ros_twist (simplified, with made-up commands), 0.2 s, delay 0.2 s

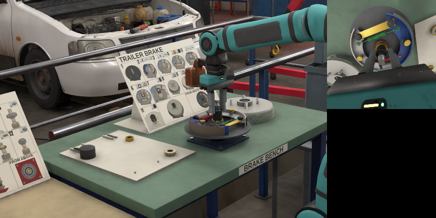R 458 -112 913, 0 0 -100, 36 93 0, 38. Camera -313 1446 1466, 51 -81 -30, -85 -52 -5

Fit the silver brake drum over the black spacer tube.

twist: {linear: {x: 0.009, y: -0.133, z: 0.147}, angular: {x: 0.00, y: 0.00, z: 0.04}}
gripper: {position: 0.055}
